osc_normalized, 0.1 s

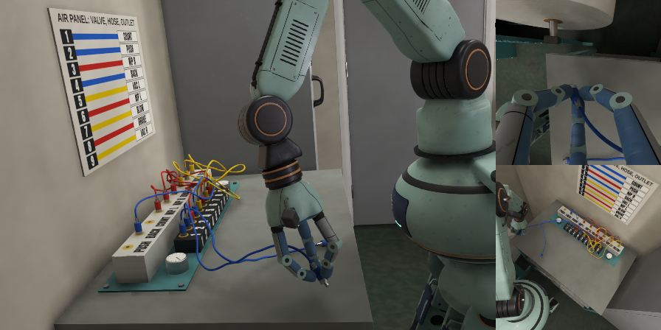R 284 357 911, -25 12 -96, 86 -43 -28, 9, tips 0 -17 145, 9 4 145, -9 5 145. Base. Camera 253 1000 1271, 18 -95 -26, -98 -16 -11

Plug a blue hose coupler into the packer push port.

[0.028, -0.022, 0.050, 0.001, -0.014, 0.014, 1.00, 0.000, 0.006, -0.006, -0.007, -0.007, -0.006, 0.006, -0.006, -0.006, 0.000, 0.000, 0.000]
